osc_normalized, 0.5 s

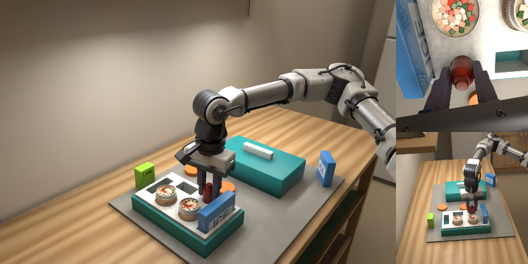R 662 143 944, 0 0 -100, 98 21 0, 29. Base. Camera 229 606 1413, 64 -63 -43, -69 -72 1

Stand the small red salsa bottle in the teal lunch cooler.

[0.001, 0.001, -0.048, 0.000, 0.000, 0.000, 0.29, 0.000, 0.000, 0.000]
